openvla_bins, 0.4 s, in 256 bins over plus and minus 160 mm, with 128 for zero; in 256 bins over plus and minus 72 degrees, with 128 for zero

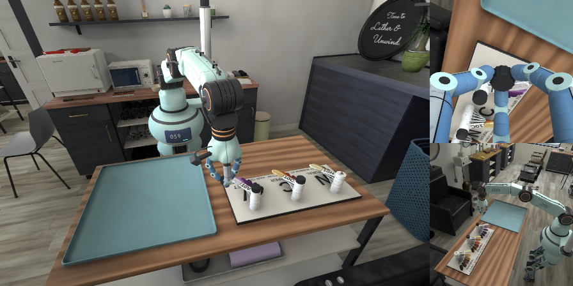R 31 104 592, 6 83 56, -12 -55 83, 22, tips 0 -18 146, 17 10 146, -17 10 147. Base. Camera 567, -3 -85 -53

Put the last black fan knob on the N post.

128 128 128 128 128 128 14 128 128 128 128 128 128 128 128 128 131 177 128
